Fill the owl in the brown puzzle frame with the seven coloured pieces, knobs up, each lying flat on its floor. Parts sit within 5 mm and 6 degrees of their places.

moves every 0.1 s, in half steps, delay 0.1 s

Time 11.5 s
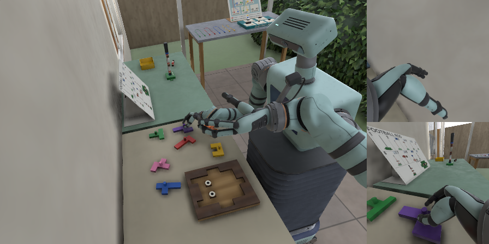C539 R483705491427567485479500598014t513521605i513559605m505536562e584700505 L511575351421492560561484578081t513510603i518411604m503411605e604608295

hold
Rt500503500i500498500
Rt500506500i500496500
Ri500496500
Rt500505500i500496500
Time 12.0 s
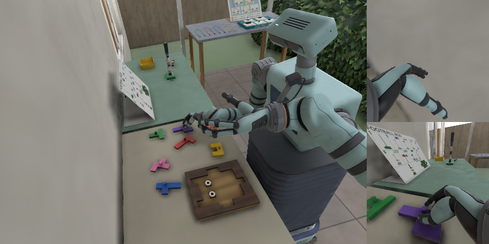C539 R483706491427567485479500598013t513522605i513558605m505536563e584700505 L511575351421492560561484578081t513510603i518411604m503411605e604608295

Rt500505500i500495500
Rt500504500
Rt500505500i500495500
Rt500503500
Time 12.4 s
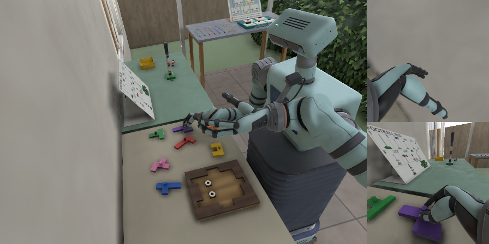C539 R483706491427567485479500598004t513528605i513553605m505536563e584700505 L511575351421492560561484578081t513510603i518411604m503411605e604608295

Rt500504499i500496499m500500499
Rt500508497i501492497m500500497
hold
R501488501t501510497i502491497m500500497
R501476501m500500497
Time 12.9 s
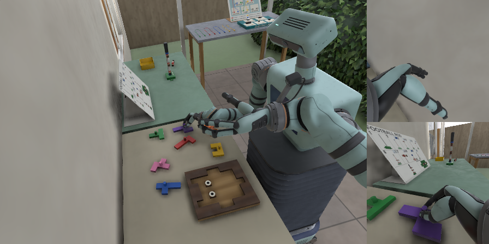C539 R483705491427567485479500598002t512529604i513551605m505537560e584700505 L511575351421492560561484578081t513510603i518411604m503411605e604608295

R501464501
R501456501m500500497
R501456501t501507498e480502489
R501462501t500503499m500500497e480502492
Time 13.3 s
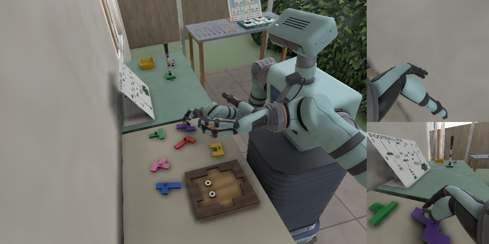C539 R483697492427567484479500598000t513536603i515545603m505537557e582700502 L511575351421492560561484578081t513510603i518411604m503411605e604608295

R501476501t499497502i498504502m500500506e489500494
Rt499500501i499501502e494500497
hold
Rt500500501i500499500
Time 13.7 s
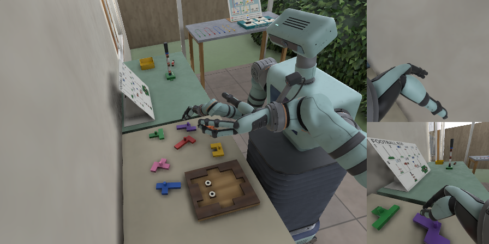C539 R483693491427567484479500598000t513534604i513548605m506536560e580701501 L511575351421492560561484578081t513510603i518411604m503411605e604608295

R516500504500510500500t500490500i499507500
R537504508500522500500t500484500i499513500
R545506511501526499500t500484500i499514500
R545508511500524497500t500489500e528502469
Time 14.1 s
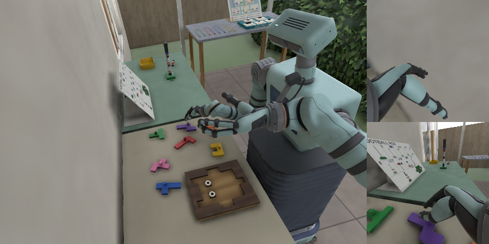C539 R488694493426567492490500599008t513525605i513555605m505537563e583701497 L511575351421492560561484578081t513510603i518411604m503411605e604608295

R530506507499516499500
R513502504
hold
hold
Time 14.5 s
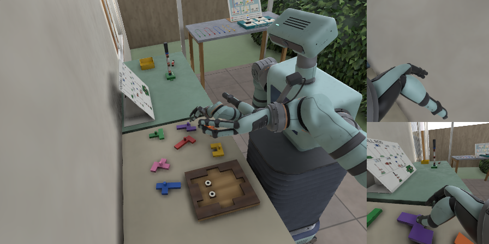C539 R493696494426567499499500600019t512518605i512561605m505537563e587702493 L511575351421492560561484578081t513510603i518411604m503411605e604608295

R490512501t500502500i500499500
R482526502t500504500i500497500
R482530502503500500500t501508499i501493499m500500498
R487530501t500502500i500498500m500500499
